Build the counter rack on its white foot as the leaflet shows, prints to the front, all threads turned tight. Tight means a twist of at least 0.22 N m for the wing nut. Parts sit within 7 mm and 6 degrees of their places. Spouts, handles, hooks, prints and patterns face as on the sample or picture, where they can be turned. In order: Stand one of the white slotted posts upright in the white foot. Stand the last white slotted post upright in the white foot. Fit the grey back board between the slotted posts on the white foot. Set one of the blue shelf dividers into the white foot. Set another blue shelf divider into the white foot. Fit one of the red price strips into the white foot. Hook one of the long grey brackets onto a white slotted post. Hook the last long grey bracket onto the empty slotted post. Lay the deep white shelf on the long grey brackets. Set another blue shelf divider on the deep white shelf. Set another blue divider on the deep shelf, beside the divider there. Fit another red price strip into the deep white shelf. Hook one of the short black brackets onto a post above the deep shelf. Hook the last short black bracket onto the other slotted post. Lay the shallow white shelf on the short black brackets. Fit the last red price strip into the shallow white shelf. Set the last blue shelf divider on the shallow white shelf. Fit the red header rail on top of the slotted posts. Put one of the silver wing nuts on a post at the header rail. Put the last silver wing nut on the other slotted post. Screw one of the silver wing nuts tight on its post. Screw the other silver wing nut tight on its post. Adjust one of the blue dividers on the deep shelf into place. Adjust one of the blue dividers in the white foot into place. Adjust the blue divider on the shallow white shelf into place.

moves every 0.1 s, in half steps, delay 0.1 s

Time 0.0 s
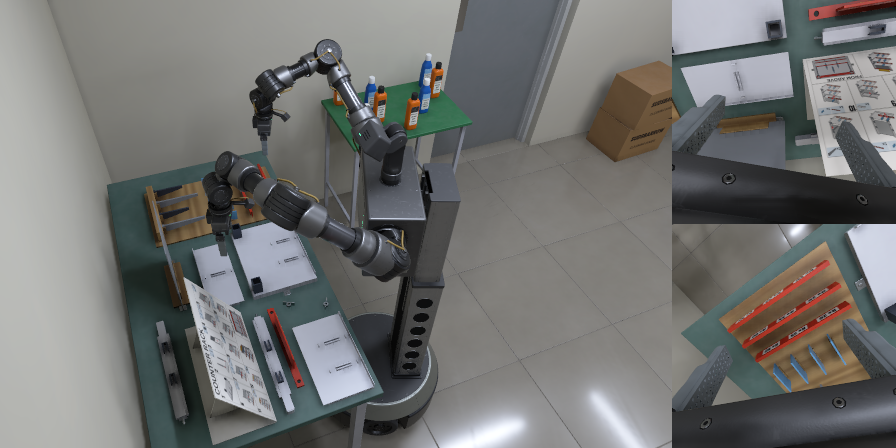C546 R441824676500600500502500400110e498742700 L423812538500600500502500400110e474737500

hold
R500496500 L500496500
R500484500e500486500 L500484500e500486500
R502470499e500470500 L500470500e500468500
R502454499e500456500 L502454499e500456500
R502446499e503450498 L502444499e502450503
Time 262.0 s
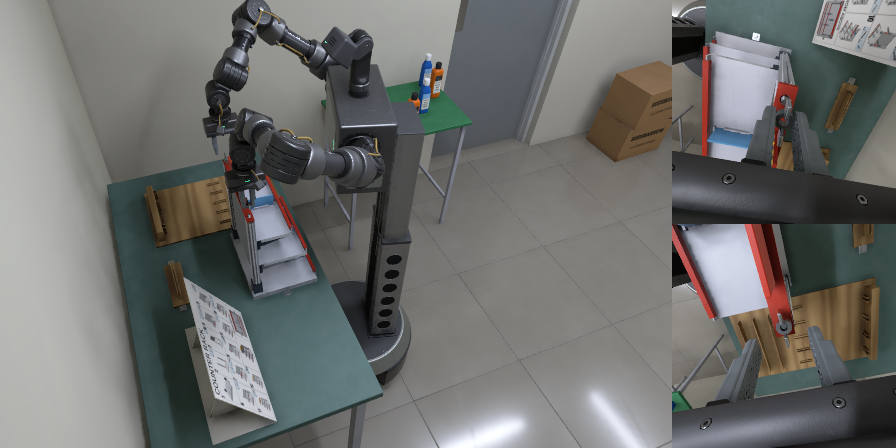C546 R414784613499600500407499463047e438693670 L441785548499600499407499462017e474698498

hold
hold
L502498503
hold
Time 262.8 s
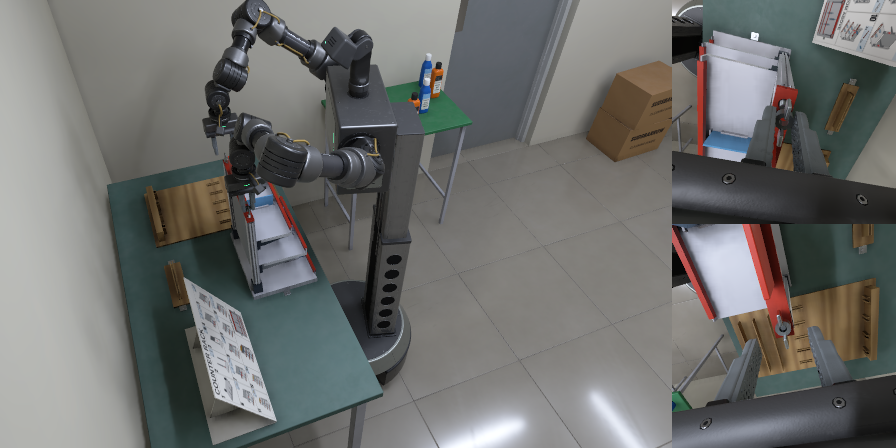C546 R414784613499600500407499463047e438693670 L440787547499600499407499462017e473699498

L503512500
L501512502501498502500
L501512502501498502500
L501512502
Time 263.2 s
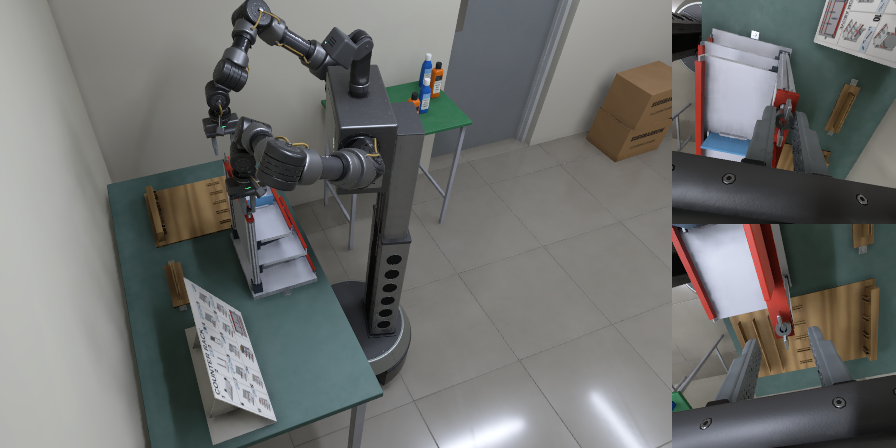C546 R414784613499600500407499463047e438693670 L441790547498600500408499461017e473701497

L500512500
L500512500
L500512500
L501510502
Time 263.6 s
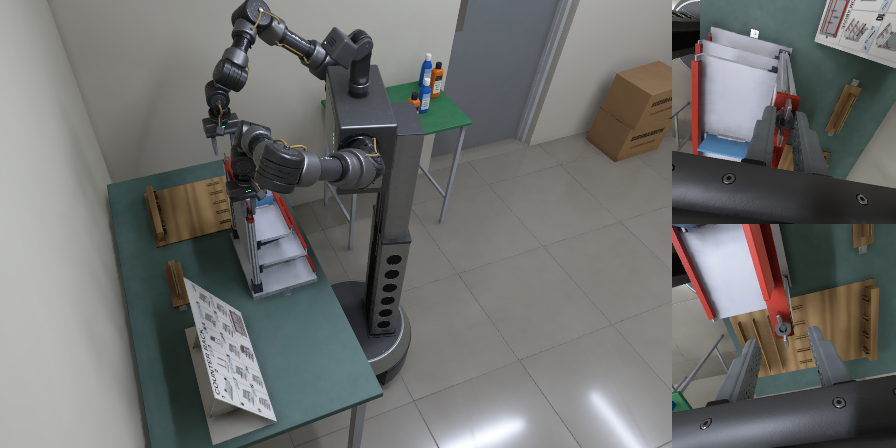C546 R414784613499600500407499463047e438693670 L441792547498600501408499461017e472702496

hold
hold
R500506500 L500502500
R500514500
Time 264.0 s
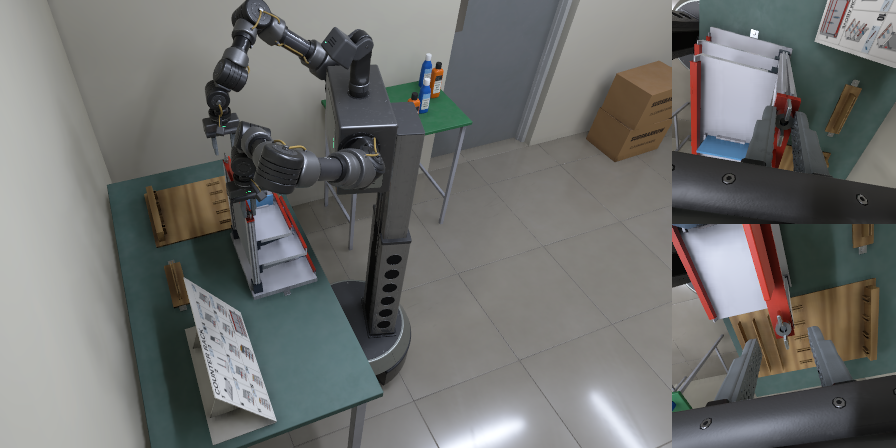C546 R414784613499600500407499463047e438694670 L441793548498600501408499461017e472703496

R500522500
R500526500
R500526500
R500526500
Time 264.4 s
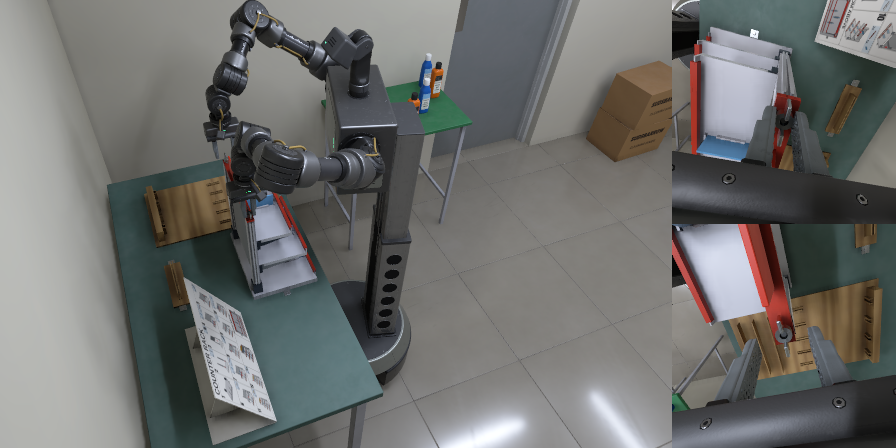C546 R414788613499600500407499463047e436696669 L441793548498600501408499461017e472703496

R502524499
R500518500500500500460
R500510500500500500460
R501504502499500498460
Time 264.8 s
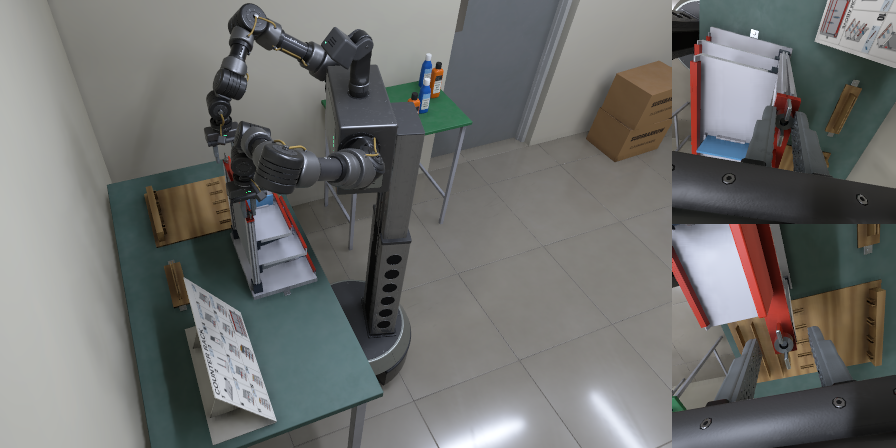C546 R415792612499600500407499463045e434698669 L441793548498600501408499461017e472703496

R501500502500500500463
R500500500500500500500
R500500500
R500500500500508500500 L500502500500508500500
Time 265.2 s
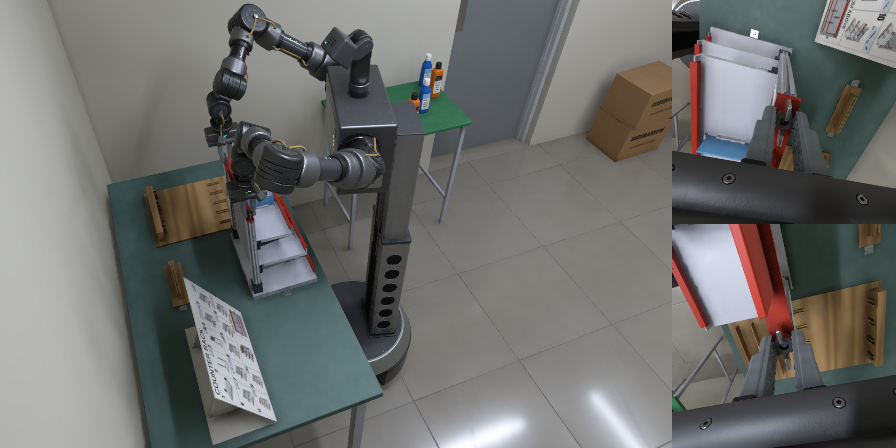C546 R415793612500600500407499463017e434699669 L441793548498600501408499461017e472703496

R500500500500546500500 L500502500498548501500
R500502500499588498500 L500504500498592501500e501498502
R500502500499614498500 L500504500497618502500
R500502500499622498500 L500504500497626502500
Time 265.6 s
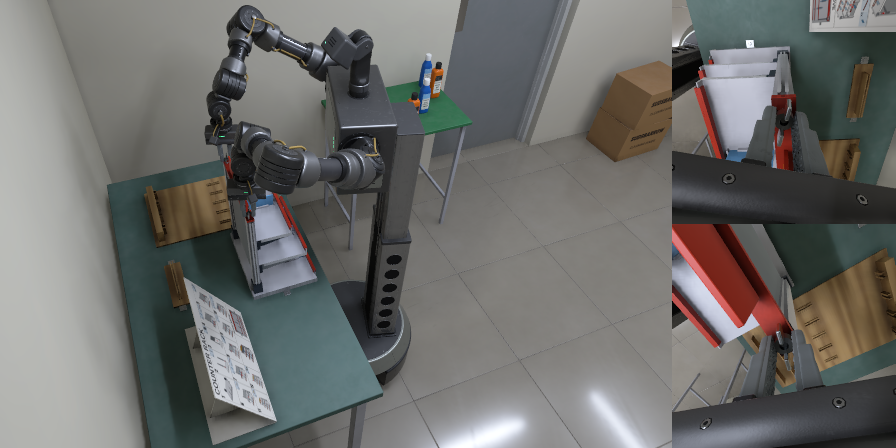C546 R415793612500600499401500511017e432702670 L441793548498600501401498510017e472703496

R500502500500622500500e487520505 L500504500497628502500e500500500
R500502500499622498500 L500504500498628501500
R500502500499622498500 L502504499497626502500
R500502500499622498500e494512502 L500504500497626502500e500500500
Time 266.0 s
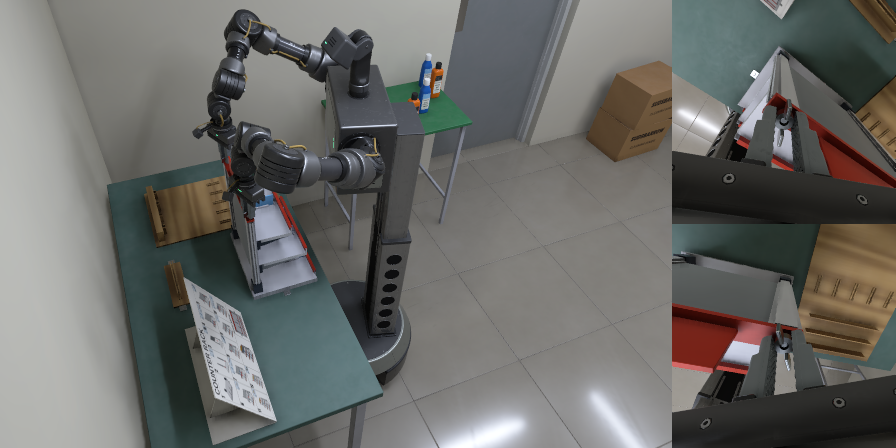C546 R415793613499600499442500582017e429706672 L441793548498600501443498582017e472703496

R500502500499620498500e499502498 L500504500497628502500
R502502499499622498500e499502498 L502504499496628501500
R502502499499622498500e500500497 L502504499496628501500
R502502499499622498500 L502504499497626500500
